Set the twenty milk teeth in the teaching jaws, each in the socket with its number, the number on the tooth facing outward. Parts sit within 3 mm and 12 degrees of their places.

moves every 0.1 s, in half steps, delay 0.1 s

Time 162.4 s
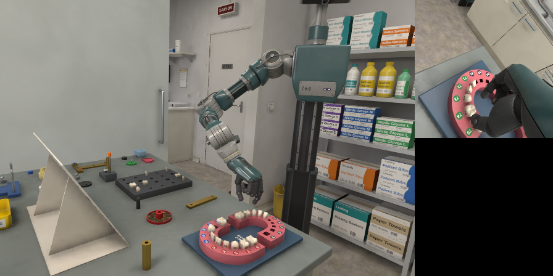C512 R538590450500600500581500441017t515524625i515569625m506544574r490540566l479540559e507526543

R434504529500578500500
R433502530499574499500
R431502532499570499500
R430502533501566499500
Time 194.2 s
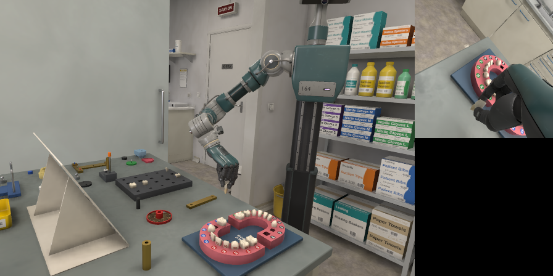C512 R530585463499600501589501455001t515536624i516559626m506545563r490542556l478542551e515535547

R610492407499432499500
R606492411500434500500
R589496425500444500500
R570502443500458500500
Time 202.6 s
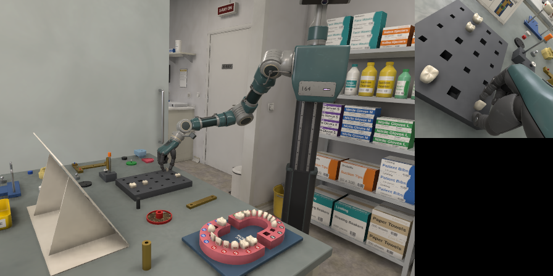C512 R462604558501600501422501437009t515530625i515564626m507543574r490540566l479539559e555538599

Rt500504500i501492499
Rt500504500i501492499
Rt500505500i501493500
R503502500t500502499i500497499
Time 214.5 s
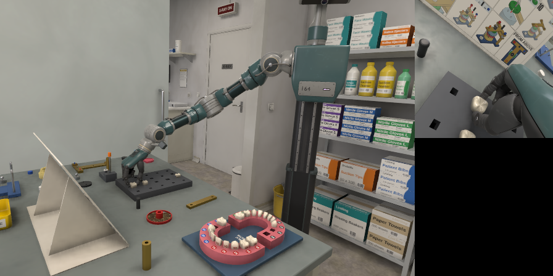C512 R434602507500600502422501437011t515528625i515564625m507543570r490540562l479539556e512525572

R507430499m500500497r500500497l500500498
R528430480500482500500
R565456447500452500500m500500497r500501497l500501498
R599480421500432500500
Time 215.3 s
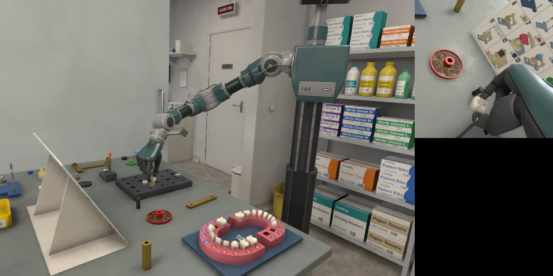C512 R462589483499600502476501403011t515528624i515564625m507544564r490541557l478541552e508520573

R621494416497440500500m500501499r500502499l500501499
R621492416497442500500
R621492416499446499500
R621490419500450500500
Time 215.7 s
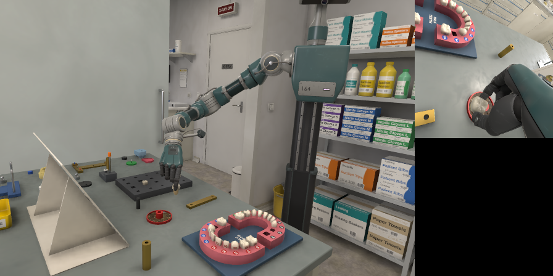C512 R490588463499600500521500402011t515528624i515564625m507545563r490543556l478542551e509525563

R623490420500454500500
R623490423500456500500
R623490423499460499500
R624488425499464499500
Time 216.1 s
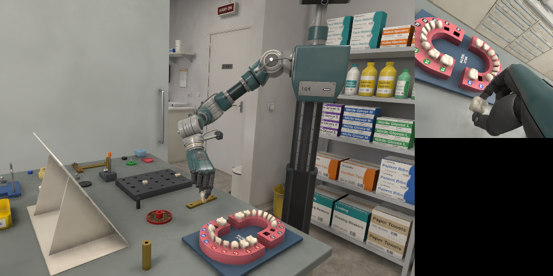C512 R515586446499600500550500414011t515528624i515564625m507545563r490543556l478542551e512532548

R624488425500468500500
R624488427500476500500
R624490427500486500500
R612492436
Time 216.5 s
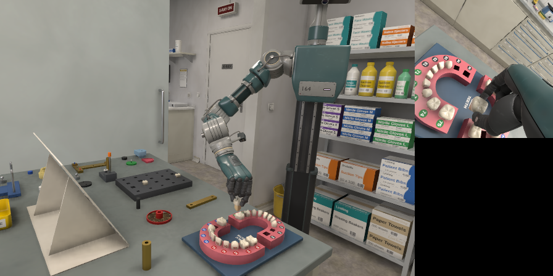C512 R537584432499600500563501422011t515528624i515564625m507545563r490543556l478542551e519537530

R594498448
R565506467499500499500
R532518484
R509520497
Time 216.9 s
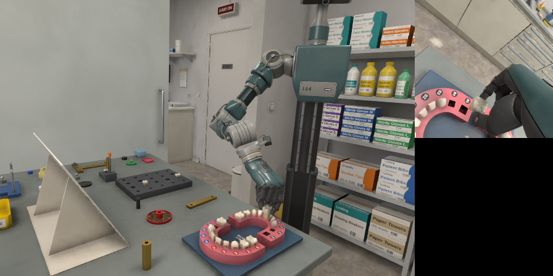C512 R551586423499600500563500423011t515528624i515564625m507545563r490543556l478542551e525540521

hold
hold
hold
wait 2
R501500501
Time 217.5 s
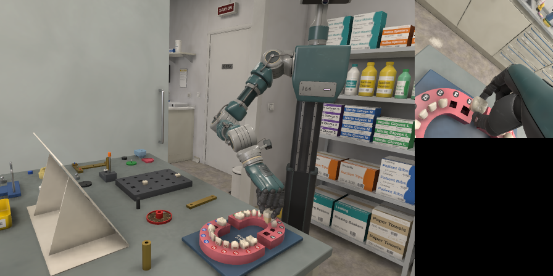C512 R551587423500600500563500422011t515528624i515564625m507545563r490543556l478542551e525541522

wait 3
R501510499500502500500
R502522496
R502532496501502499500
R503532497
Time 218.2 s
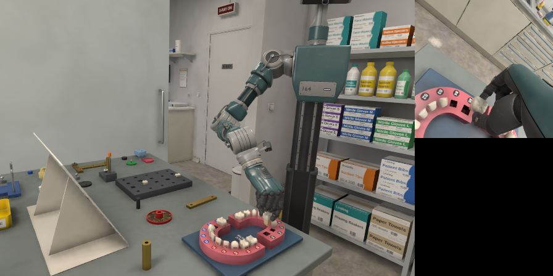C512 R551591423500600500562500422011t515528624i515564625m507545563r490543556l478542551e527541521

R503532500
R503530500
R503526503
R503522503
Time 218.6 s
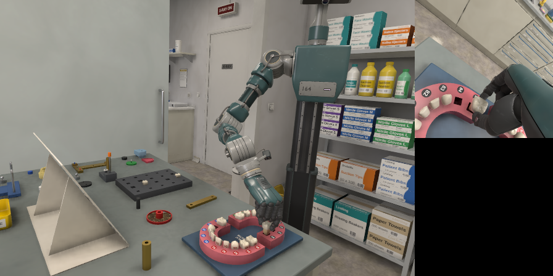C512 R551597422500600500562500422011t515528624i515564625m507545563r490543556l478542551e529543521

R501514501
R503508500
R503502500
hold
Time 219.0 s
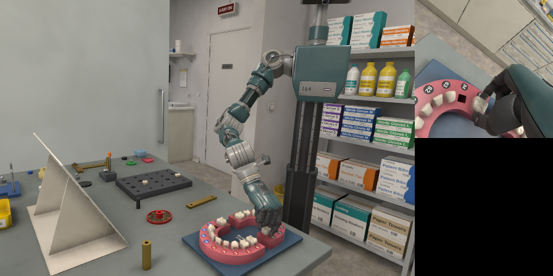C512 R551600423500600500562500422011t515528624i515564625m507545563r490543556l478542551e529543521

hold
Rt501504499i501496499
Rt500499500i500499500
R501496501i500501500
Rt500499500i500502500
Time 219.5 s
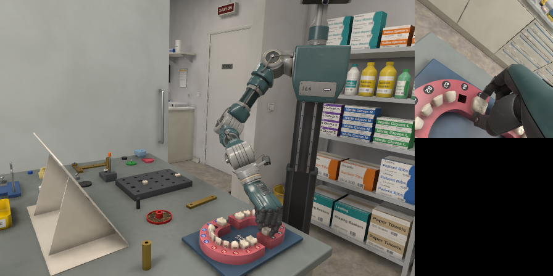C512 R551600423500600500562500422013t515527624i515565625m507545563r490543556l478542551e529543521

Rt500498500i500502500
R504494502t500497500i500503500
R504478502t500494500i500507500m500499504r500499504l500499503
R501460504i500506500m500498507
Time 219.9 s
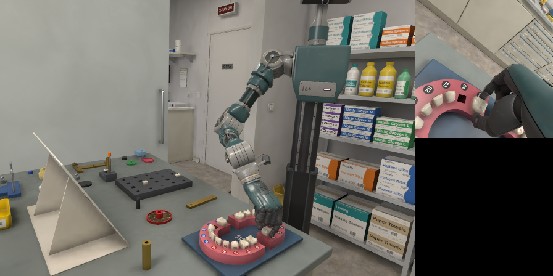C512 R551599423500600500562500422017t515524624i515568625m507545563r490543556l478542551e529543521

R488428511500506500500m500499509r500498507l501498506
R474404522500514500500l500499504
R449398542501524501500m499501504r500501503l500500503
R427410563501530501500m499501502r500500502l500500502
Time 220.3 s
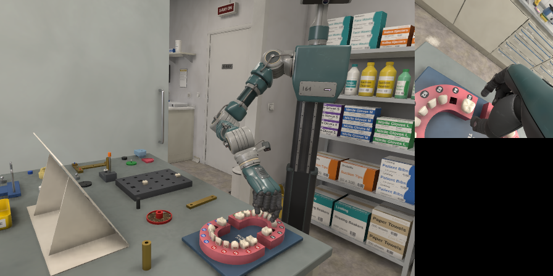C512 R545581427500600500554500416023t515520624i515573626m507543572r490541563l478540557e521539527

R413426577500534500500m500500502r500500502
R408440584500536500500
R407452591501538499500m500500501l501500501e462462602
R408460595501538499500r500499501
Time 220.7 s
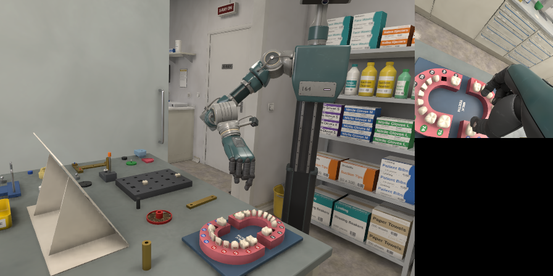C512 R525568444500600500530500405023t515520624i515573626m506543574r490541565l478540558e511532547

R409470599500538500500
R412476602501540501500l500499501
R416484606501540501500e492438614
R420492608500540500500e514450611
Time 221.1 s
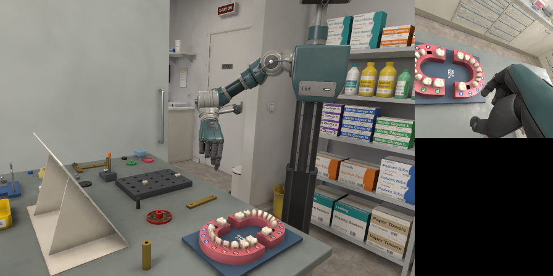C512 R508563462500600500505500400023t515520624i515573626m506543574r490540566l479539559e507519571

R423502611500540500500e536474606
R426508614500542500500e558500597
R430516621503544500500
R434524625503546500500
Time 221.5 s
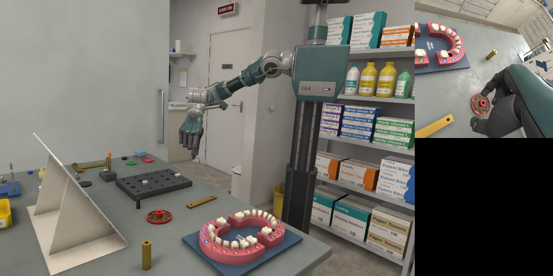C512 R490563489501600499472499404023t515520624i515573626m506543574r490540566l478539560e518517591

R441536627501546501500
R448546629501546501500
R458554627503544500500
R465562623501544499500
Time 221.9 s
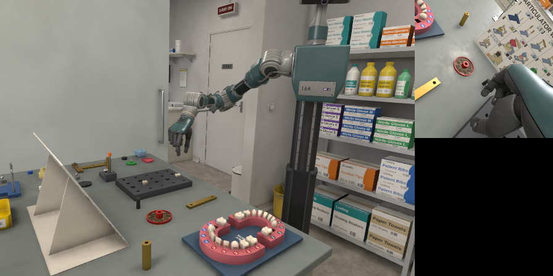C512 R479571515500600500443500418023t515520624i515573626m506543574r490540566l478539560e537522605

R477576618500542500500
R485584607500538500500
R496582581501528501500
R500572550501516501500
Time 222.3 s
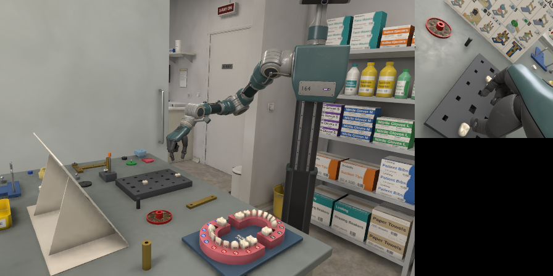C512 R476585536501600499425500434023t515520624i515573626m506543574r490540566l478539560e554528609

R502554520
R501536504
R501518499
hold
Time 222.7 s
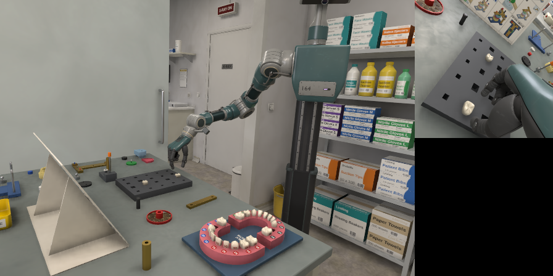C512 R476596541500600500422500437023t515520624i515573626m506543574r490540566l478539560e556530608

hold
hold
hold
R500500497
R502500496
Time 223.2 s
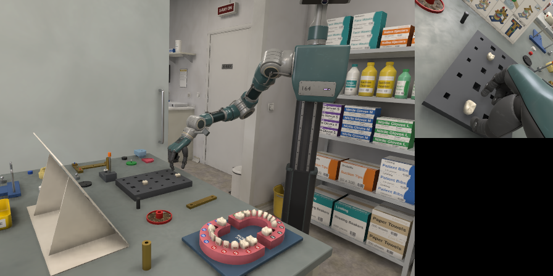C512 R476596541500600500422500437023t515520624i515573626m506543574r490540566l478539560e556530607

R502500496
hold
hold
R502512496501502499500
R503526494503502497500
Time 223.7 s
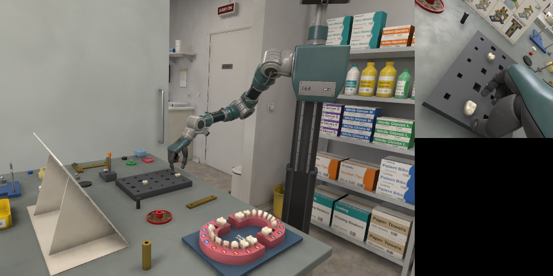C512 R476597540500600500422500437023t515520624i515573626m506543574r490540566l478539560e556531607

R503532494
R503530497503500500500
R501522499
R501514499
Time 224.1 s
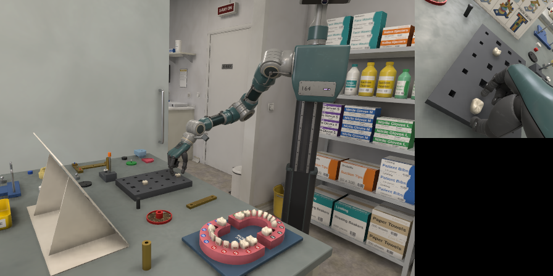C512 R476603540501600502422502438023t515520624i515573626m506543574r490540566l478539560e556533605

R501506499500500500500
hold
hold
Rt501506500i500494500
R503498497t500512500i500488500
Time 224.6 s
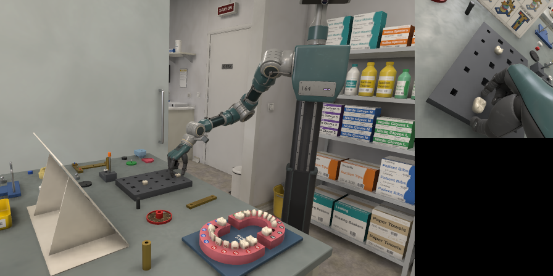C512 R476604540501600502422502438022t515521624i515573626m506543574r490540566l478539560e556533604

Rt500512500i500488500
Rt500504499i500496499
Rt501507498i501493498m500500497r500501498l501501498
Rt501508497i501492497r500500497
R501492499t501509498i501491498m500500497l501501497
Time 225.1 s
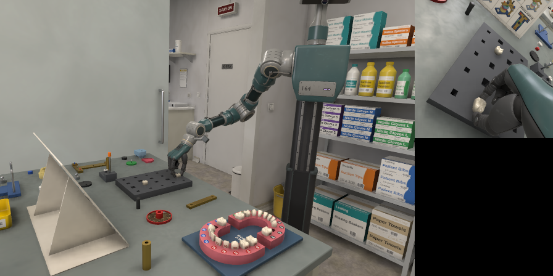C512 R476604540501600502422502438010t515529624i515565625m506544572r490541564l479540558e556533604

R501478499m500500497r500500497
R503458497m500500497r500500497l500500498
R504440499m500500497r500500497l500500498
R506434475500506500500
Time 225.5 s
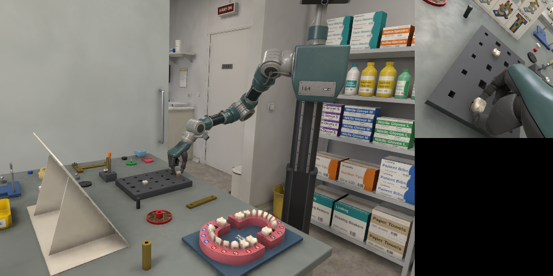C512 R476598540501600502422502438010t515529624i515564625m506544569r490540561l479540556e556531607

R515442434500516500500m500500497r500500497l500501498
R523460393500526500500
R528478372500534500500
R531490367499540499500m500500497r500501498l500501498
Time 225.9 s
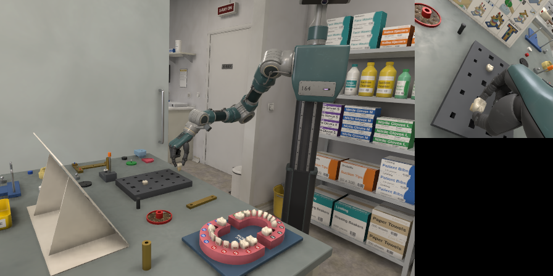C512 R480587521501600501412502452010t515529624i515564625m506544566r490540558l479541553e556542594

R534494367499544499500
R539496370500544500500
R541498371500544500500m500501498r499501499l500500499
R544498371500544500500e509536352
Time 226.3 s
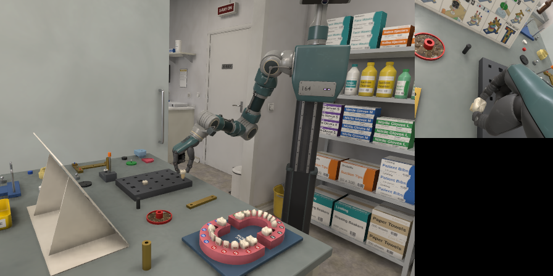C512 R488587493502600500402502481010t515529624i515564625m506544563r490541557l478542552e557556565

R546496371500542500500e491516365
R549494371500542500500r500502499e474500376
R552494374500544500500e468488376
R555494377500546500500e480480368
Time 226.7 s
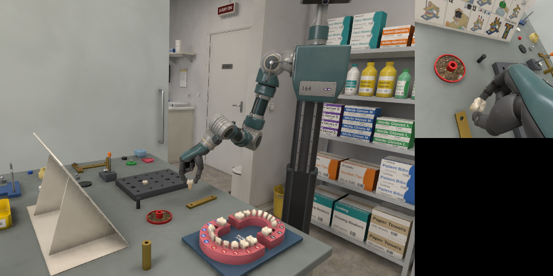C512 R497586466501600500401501512011t515529624i515564625m506545562r490543556l478542551e554558537

R557492377499548499500e507472356
R560492377499548499500
R565492379500550500500
R557496397500546500500e528438369
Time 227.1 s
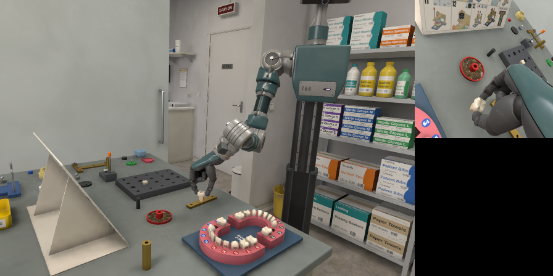C512 R508584443501600500409501541011t515529624i515564625m506545562r490543556l478542551e558550506

R545502425499540499500e509442404
R525510460499528499500e496458443
R512518486500514500500e491480476
R506520500e492494494
